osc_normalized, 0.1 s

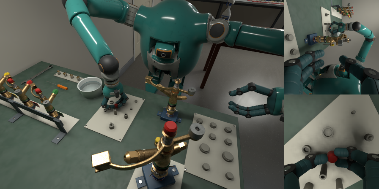R 498 -114 15, -1 -1 -100, -82 57 1, 10, tips 0 -15 128, 12 12 130, -12 13 130. L 450 332 200, -3 -94 -34, -9 -34 94, 30, tips 0 24 145, 12 -23 146, -12 -23 146. Base. Camera 881 174 537, -67 -27 -69, -39 92 2

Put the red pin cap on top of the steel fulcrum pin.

[-0.007, 0.031, 0.090, 0.000, -0.001, 0.042, 1.00, 0.000, 0.000, 0.000, 0.000, 0.000, 0.000, 0.000, 0.000, 0.000, 0.000, 0.000, 0.000, 0.000, 0.000, 0.000, 0.52, 0.000, 0.000, 0.000, 0.000, 0.000, 0.000, 0.000, 0.000, 0.000, 0.000, 0.000, 0.000]
